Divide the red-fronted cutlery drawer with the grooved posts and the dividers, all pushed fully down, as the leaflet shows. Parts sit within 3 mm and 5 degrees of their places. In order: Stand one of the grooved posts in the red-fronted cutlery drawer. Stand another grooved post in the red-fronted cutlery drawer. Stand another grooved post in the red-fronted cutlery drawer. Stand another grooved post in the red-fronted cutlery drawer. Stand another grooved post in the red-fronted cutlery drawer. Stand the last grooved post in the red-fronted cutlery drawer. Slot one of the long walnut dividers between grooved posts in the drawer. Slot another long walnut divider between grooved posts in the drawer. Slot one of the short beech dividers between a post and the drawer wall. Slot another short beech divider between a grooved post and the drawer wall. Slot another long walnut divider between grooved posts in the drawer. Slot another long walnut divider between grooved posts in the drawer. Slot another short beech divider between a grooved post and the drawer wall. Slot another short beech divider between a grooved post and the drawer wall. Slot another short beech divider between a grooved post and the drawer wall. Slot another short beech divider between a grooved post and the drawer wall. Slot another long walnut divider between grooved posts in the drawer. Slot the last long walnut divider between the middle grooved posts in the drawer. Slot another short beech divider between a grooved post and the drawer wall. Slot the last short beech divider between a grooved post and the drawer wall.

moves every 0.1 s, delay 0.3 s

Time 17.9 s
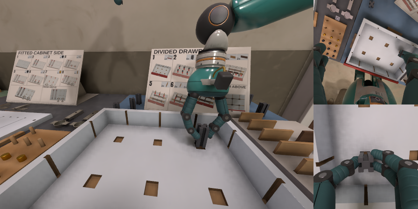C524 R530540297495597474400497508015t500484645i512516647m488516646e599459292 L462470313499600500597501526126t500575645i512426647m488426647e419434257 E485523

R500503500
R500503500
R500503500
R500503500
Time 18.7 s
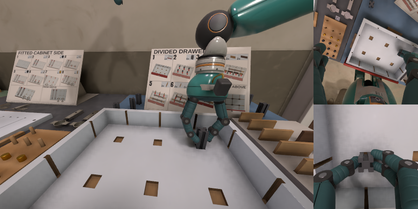C524 R530543297496597474400497508015t500484645i512516647m488516646e599460292 L462470313499600500597501526126t500575645i512426647m488426647e419434257 E485523

Rt500511496i500490497m500491497
R500500500t500501500i500500501m500500501
Rt500499500i500502500m500502500
Rt500498500i500503500m500503500
Rt500497499i500503499m500503499
Rt500495500i500505500m500505500
Rt500495500i500504500
hold
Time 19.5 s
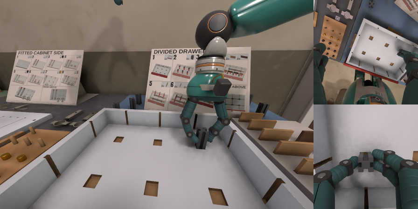C524 R530543297496597474400498508020t500481645i512519647m488518647e599460292 L462470313499600500597501526126t500575645i512426647m488426647e419434257 E485523

Rm500502500 Lt500497500i500503500m500503500
R500494500 L500506504501500500500t500489500i500511500m500511500e500499499
R500486500 L499514510503501501500t500488500i500512500m500512500e499499499
R500476500 L499524516504501501500t500490500i500511500m500511500e500505502
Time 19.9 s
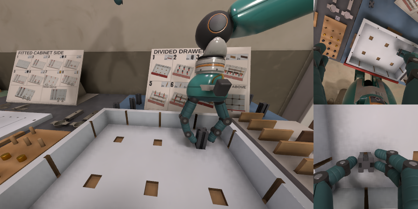C524 R530543297496597474400497508029t500476645i512523647m488522647e599460292 L462470313499600500597501526126t500575645i512426647m488426647e419434257 E485523

R500469499 L498534522504501501500t500492500i500511500m500511500
R500463500 L498537525505501501500t500494500i500511500m500511500
R500465500 L498543526505501501500t500494500i500511500m500511500
R500468501e501485496 L499544526505501501500t500494500i500511500m500511500
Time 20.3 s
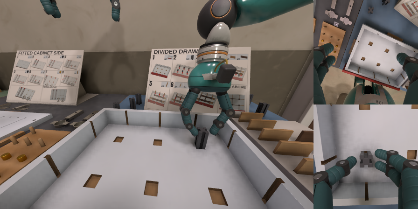C524 R530536297495597475400497508030t500476645i512523647m488523647e600458291 L462478319498600504597501525105t500562646i512440647m488440647e419435257 E485523

R500474501e501486496 L498544525504501501500t500493500i500511500m500511500
R500481500 L498545522504501500500t500492500i500511500m500511500
R500487500 L498546520505500500500t500492500i500512500m500512500
R500494500 L498547517505500501500t500491500i500512500m500512500
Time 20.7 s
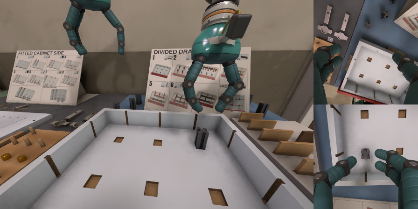C524 R530522297495597475400497508030t500476645i512523647m488523647e601450289 L461494329497599510597501523087t500555646i512452647m488452647e421445261 E485523

L499544514505501501500t500491500i500512500m500512500
R500499500 L499539510505501501500t500491500i500505500m500505500
L500533506505501501500t500489500i500506500m500506500
L500524503505501501500t500488500
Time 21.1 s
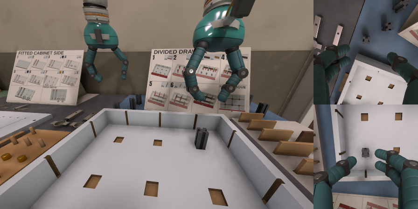C524 R530516297495597474400497508030t500476645i512523647m488523647e602448288 L460517338496598517597500522060t500544646i512467647m488467647e423456265 E485523

L499516501504501501500t500498499i500503499m500503499
L500508500503501500500t500492498i500508498m500508498
Lt500497500i500501500m500501500
Lt500491498i500504499m500504499
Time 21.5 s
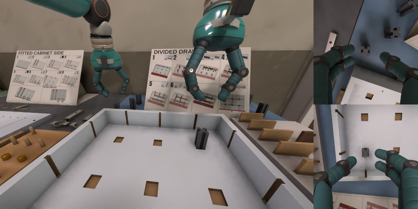C524 R530516297495597474400497508030t500476645i512523647m488523647e602448288 L460530341495597524598500521041t500532646i512474647m488474647e423463265 E485523

Lt500500501i500497501m500497501
Lt500499500
L499504499
L499510499500501500500
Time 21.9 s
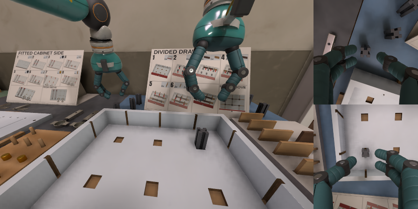C524 R530516297495597474400497508030t500476645i512523647m488523647e602448288 L460531341495597526598500520033t500527645i512477646m488477646e421464265 E485523

L500514499
L501515500
L500516500
L500516500
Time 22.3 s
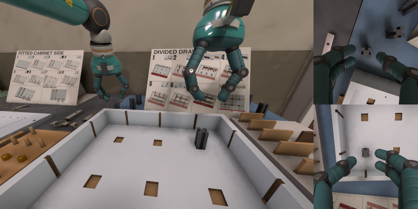C524 R530516297495597474400497508030t500476645i512523647m488523647e602448288 L460534341495597525598500519034t500526645i512475647m488475647e421465265 E485523

L500516500
L500515500t500498500i500503500m500503500
L500513500t500496500i500505500m500505500
L500508500t500496500i500505500m500505500
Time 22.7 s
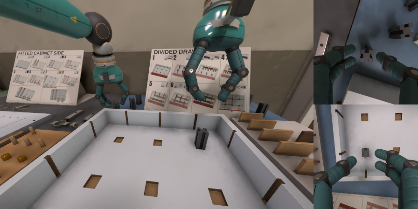C524 R530516297495597474400497508030t500476645i512523647m488523647e602448288 L460540341495597525598500519034t500526645i512475647m488475647e422469265 E485523

L500504500t500496501i500505500m500505500
Lt500496501i500505500m500505500
Lt500495500i500505500m500505500
Lt500494500i500505500m500505500
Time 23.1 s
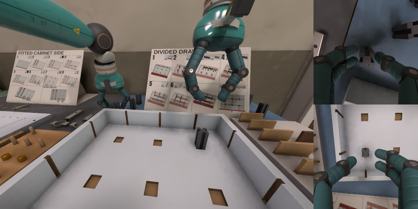C524 R530516297495597474400497508030t500476645i512523647m488523647e602448288 L460545341495597526598500519026t500523645i512479647m488479647e422472265 E485523

Lt500499500i500503500m500503500
Lt500492497i500506498m500506498
Lt500483493i500512495m500512495
L500492500500501500500t500475488i500518492m500518492
L500480499500502500500t500477489
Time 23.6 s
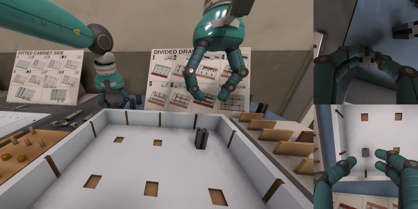C524 R530516297495597474400497508030t500476645i512523647m488523647e602448288 L460546341495597526598500519019t500519646i512483647m488483647e422472265 E485523

L501468494500503500500t500477489i500519492m500518492
L503461486500504500500
L505461474500504500500
L506469462499504500500
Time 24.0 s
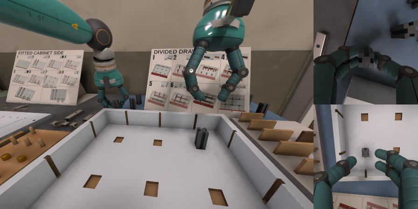C524 R530516297495597474400497508030t500476645i512523647m488523647e602448288 L460541340496597526598500518016t500517645i512484647m488485647e421470265 E485523

L508482454499504500500e475479485
L509492449499505500500
L509501446499505500500
L510505446500504499500
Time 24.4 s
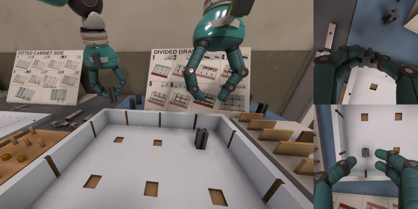C524 R530516297495597474400497508030t500476645i512523647m488523647e602448288 L462527332497596526599500512015t500517645i512485647m488485646e413459261 E485523

L510510447499504499500
L509512447499504500500
L509514448499504500500
L509516451499504500500e495503497
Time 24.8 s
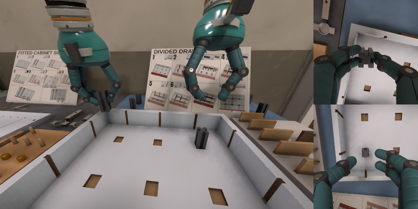C524 R530516297495597474400497508030t500476645i512523647m488523647e602447288 L466524307499596527600499505015t500517645i512485647m488485646e403454254 E485523

L507518459499504500500
L506518468499505500500
L504517479499505500500
L502514490499504500500
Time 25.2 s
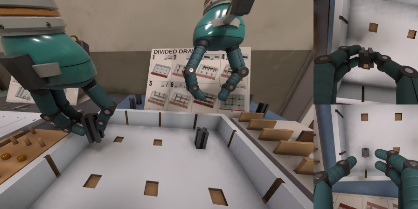C524 R530516297495597474400497508030t500476645i512523647m488523647e602448288 L470530284501597526600499499015t500517645i512485647m488485646e399456251 E485523

L500509496
L500504499500501500500
hold
hold
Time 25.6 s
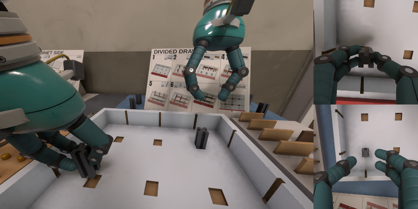C524 R530516297495597474400497508030t500476645i512523647m488523647e602448288 L472537274503597525600499492015t500517645i512485647m488485646e399460252 E485523

hold
L500501500500501500500
L499503500500501501500
L499504501500501501500
L499505501500501501500
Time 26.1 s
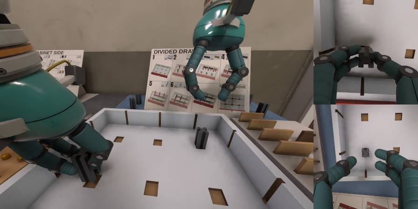C524 R530516297495597474400497508030t500476645i512523647m488523647e602447288 L472538274503597525600499491015t500517645i512485647m488485646e399461252 E485523

L499505500501502502500
L499504500
L500504500500501501500
L500503500
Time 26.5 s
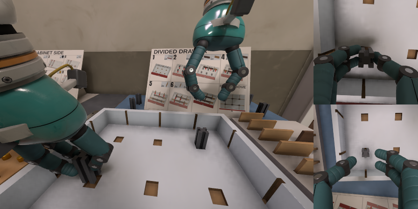C524 R530516297495597474400497508030t500476645i512523647m488523647e602447288 L472540274503597525599500489015t500517645i512485647m488485646e399462252 E485523

L500503500
L500503500
L500503500
L500503500
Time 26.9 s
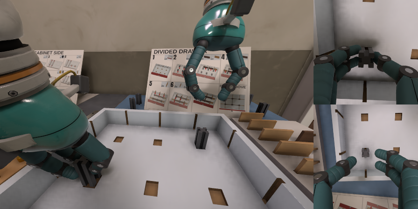C524 R530516297495597474400497508030t500476645i512523647m488523647e602447288 L471542274501597526599502487015t500517645i512485647m488485646e400463253 E485523

L500503500
L499503500
L499502500
L500502500
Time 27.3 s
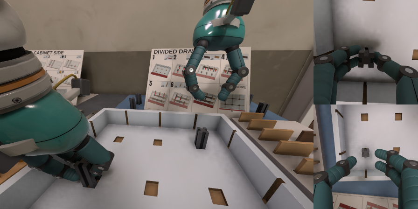C524 R530516297495597474400497508030t500476645i512523647m488523647e602447288 L471543274501597526599502487015t500517645i512485647m488485646e400464253 E485523

hold
hold
Lt500481492i500517493m500516494
Lt500492497i500507498m500507498
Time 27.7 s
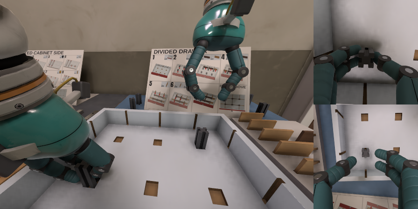C524 R530516297495597474400497508030t500476645i512523647m488523647e602447288 L471544274501597526599502487015t500517645i512485647m488485646e400465253 E485523

Lt500501500i500499500m500499500
L500500500t500502500i500498500m500498500
Lt500503500i500497500m500497500
Lt500503500i500496500m500496500
R500500500 Lt500506500i500494500m500494500
Lt500504500
Lt500502500
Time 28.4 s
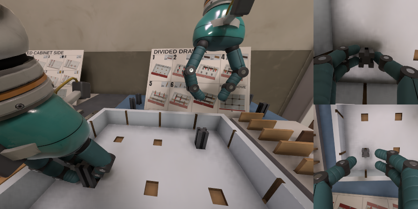C524 R530516297495597474400497508030t500476645i512523647m488523647e602448288 L471544274501597526599502487021t500520645i512482647m488482647e400465253 E485523

hold
hold
hold
R508499504500507500500t500498500i500502500m500502500 L500491500
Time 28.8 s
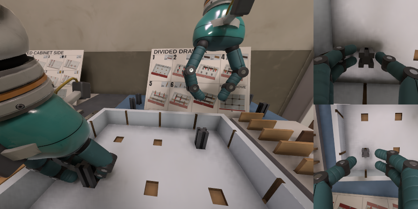C524 R530516297495597474400497508030t500476645i512523647m488523647e602448288 L471544274501597526599502487031t500525645i512477647m488477647e400465253 E485523

R518499509500515500500 L500480500
R529498514500517500500m500501500 L500469500499500500500e498474495
R536497517500517500500 L499461499498500500500
R539497519500517500500 L493455499497500500500
R539497520500517499500 L486455498496500500500
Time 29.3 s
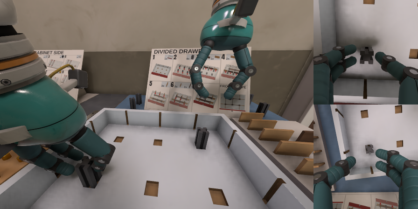C524 R534515298493597475402497519033t500474645i512524647m488525647e606447286 L471540274501597526599502487031t500525646i512476647m488477647e399462253 E485523

R540496521500518499500e520498480 L479457498495500500500
R540497521500518499500e517496481 L472460497495500500500
R540497520500517499500 L466465495496500500500
R540497520500517499500 L461470495496500501500
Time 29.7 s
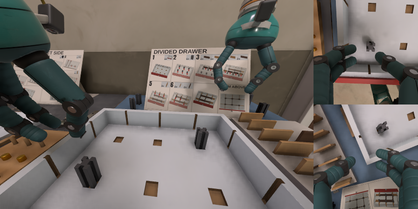C524 R552514308486597478412498547034t500474645i512525647m488525647e617447277 L467519273501598521599501487031t500525646i512476647m488477647e395449247 E485523

R540496520500517500500 L458474495496500501500e478490460
R540497520500517500500 L457478494496500500500e481492459
R540497520500517499500 L455481494496500500500
R540498520500517499500 L454483494495500501500
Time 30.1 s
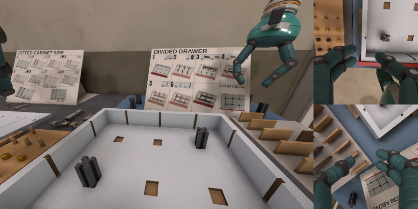C524 R568513316482597481425498566034t500474645i512525647m488525647e624447269 L454506271501599516599501487031t500525646i512476647m488477647e385441231 E485523

R540500520500517499500 L455486494495500501500
R540503520500517499500 L458488495496500501500
R539509520500517499500 L464491496496500501500
R537515519500518500500 L470494496496500501500
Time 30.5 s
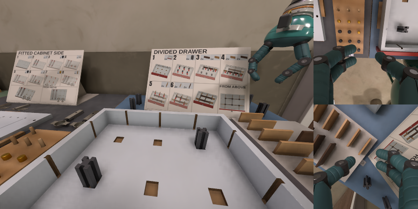C524 R588511325477596487447499585034t500474645i512525647m488525647e627447265 L432496268501600509599500487031t500525646i512476647m488477647e377440214 E485523

R532523516500518500500 L479496498496500500500
R526529512500517499500 L487497499496500500500
R517531508500517499500e499505504 L493499499
R509529505501517499500
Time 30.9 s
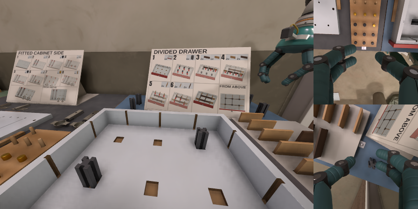C524 R604516334474596493472500596034t500474645i512525647m488525647e627450265 L417493266501600503599500487031t500525646i512476647m488477647e374441204 E485523

R504521502501517500500
R502514499500516500500
R500507500500510500500
hold
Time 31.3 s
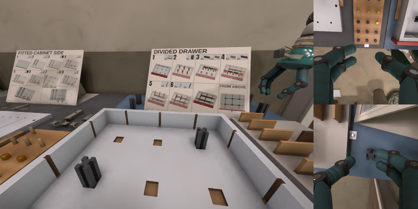C524 R611529337474597499498500600034t500474645i512525647m488525647e627452267 L414492266501600500599499487031t500525646i512476647m488477647e374441203 E485523

R500500500
hold
hold
hold
R499505506500499500500
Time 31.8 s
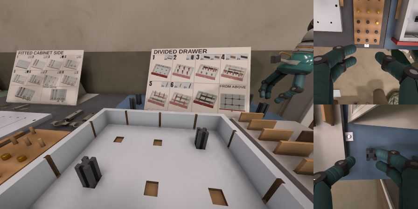C524 R611532337474597502510500599034t500474645i512525647m488525647e628453265 L414492266500600500599500487031t500525646i512476647m488477647e374441203 E485523

R497511510500498500500
R497516508
R499518503
R500519500
R500518499t500504500i500495500m500496500
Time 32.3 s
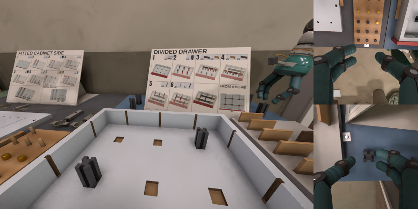C524 R611534339474597502508500600034t500474645i512525647m488525647e627455268 L414492266500600500599500487031t500525646i512476647m488477647e374441203 E485523

R500513500i500494500m500495500
R500508500t500504500i500494500m500495500
R500504500t500504500i500494500m500495500
Rt500504500i500494500m500495500
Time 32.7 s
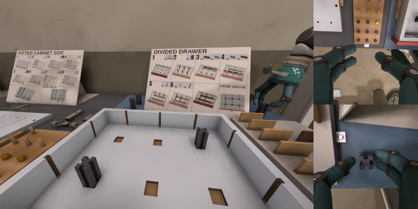C524 R610542340474597502508500600033t500474645i512524647m488524647e626458270 L414492266500600500599500487031t500525646i512476647m488477647e374441203 E485523

Rt500504500i500494499m500495500
Rt500502500i500494499m500495500
Ri500498499m500499499
Rt500510496i500492497m500494497
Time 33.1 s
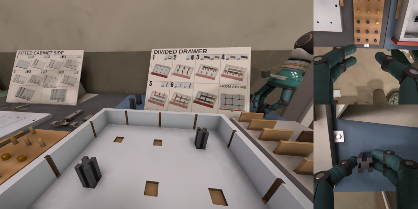C524 R610544340474597502508500600021t500480645i512517647m488518647e625459271 L414492266500600500599500487031t500525646i512476647m488477647e374441203 E485523

R500498500t500519492i500486494m500488495
R500489500500497500500t500524489i500482492m500483493
R499478500500493500500t500522490i500481492
R497465499500490500500
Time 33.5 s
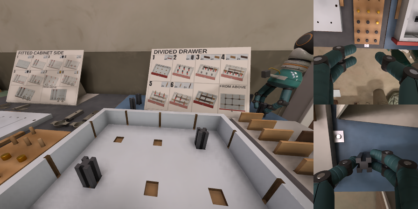C524 R610544340474597502508500600018t500480646i512515647m488516646e625459271 L414492266500600500599500487031t500525646i512476647m488477647e374441203 E485523

R494456497500487500500
R486453493500486500500e501482493
R478455487500487499500e502480491
R469463482499487500500
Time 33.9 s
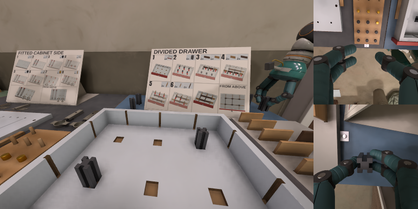C524 R610537340474597500501500600015t500482645i512515647m488515646e626456269 L414492266500600500599500487031t500525646i512476647m488477647e374441203 E485523

R462474478499486500500
R457487475499486500500
R454496473499487500500
R454503473500487500500
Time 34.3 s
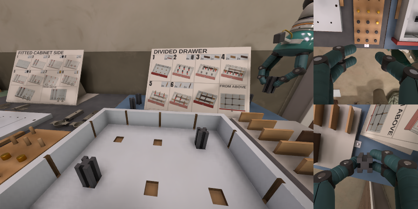C524 R601516334475597495479500598015t500482645i512515647m488515646e627449265 L414492266500600500599500487031t500525646i512476647m488477647e374441203 E485523

R454507473500486501500
R454509473499486501500
R453509473499487501500
R453509473500487501500e488499515
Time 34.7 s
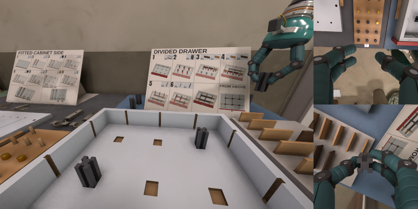C524 R581513323478597490459500591015t500482645i512515647m488515646e627447264 L414492266500600500599500487031t500525646i512476647m488477647e374441203 E485523

R454509472500487500500e484497518
R454508472499487500500
R454509473499486500500
R454509474500486501500
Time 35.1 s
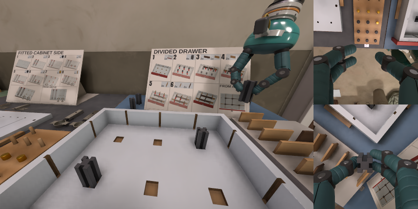C524 R560517311480597485441500581015t500482645i512515647m488515646e624447269 L414492266500600500599500487031t500525646i512476647m488477647e374441203 E485523

R454509473500487501500
R455509472500487500500e466502526
R454509472500487500500e461501526
R454509473500487500500e457504526
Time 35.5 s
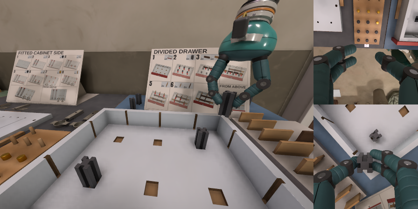C524 R540521299484597481425501567015t500482645i512515647m488515646e614448279 L414492266500600500599500487031t500525646i512476647m488477647e374441203 E485523

R454511473499486501500e454507524
R456513474500486501500
R459514476500487501500
R466517479500487500500
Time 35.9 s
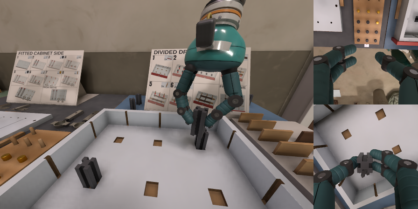C524 R520526287488597478414501550015t500482645i512515647m488515646e597449291 L414492266500600500599500487031t500525646i512476647m488477647e374441203 E485523

R474518485500487500500
R484516491500487500500
R493513496500487501500
R498507498500492501500
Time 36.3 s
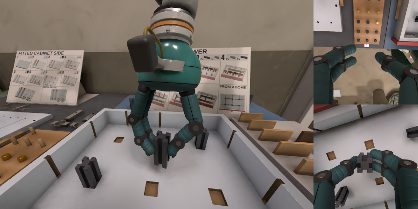C524 R502532276493597476405501531015t500482645i512515647m488515646e576454299 L414492266500600500599500487031t500525646i512476647m488477647e374441203 E485523

hold
hold
hold
R501502500500499500500
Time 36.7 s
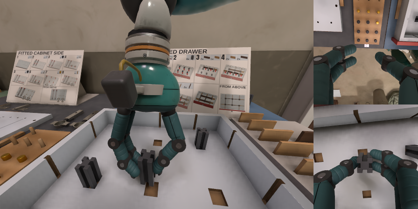C524 R498538274497597475401501515015t500482645i512515647m488515646e569459300 L414492266500600500599500487031t500525646i512476647m488477647e374441203 E485523

R502503499500498501500
R502504499500497501500
R502504499499497501500e499499500
R501504498499498500500e499499500
R501503498500498500500
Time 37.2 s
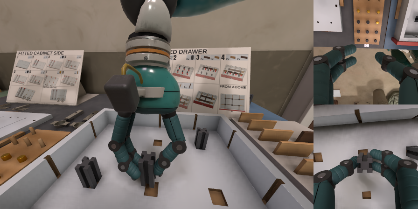C524 R498538274497597475401500513015t500482645i512515647m488515646e569459300 L414492266501600500599500487031t500525646i512476647m488477647e374441203 E485523

R502503498500497501500
R502504498499497501500
R501503499
R500503500
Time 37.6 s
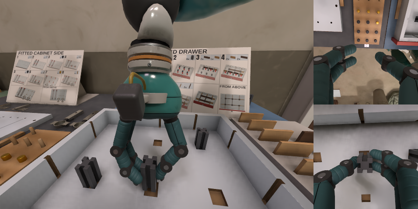C524 R499540273497597474400500509015t500482645i512515647m488515646e569459300 L414492266500600500599500487031t500525646i512476647m488477647e374441203 E485523

R500503500i500480492m500485495
R500503500
R500503500
R500503500
